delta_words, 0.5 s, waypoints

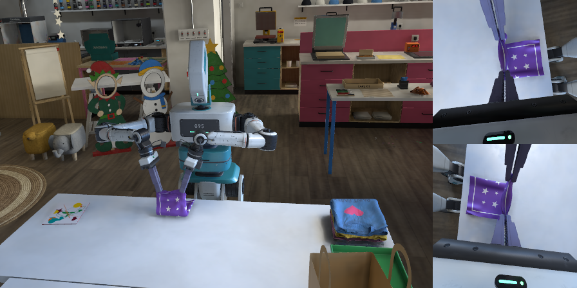R -298 833 1645, 24 96 -16, -16 -12 -98, 4. L -187 830 1627, -36 93 -6, 15 12 98, 4. Base. Camera 1725, -1 35 94, 100 4 0

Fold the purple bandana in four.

R right 2 down 10 away 18 tipnear 2 open 3 L right 3 down 10 away 18 tipnear 2 close 4 B500500500
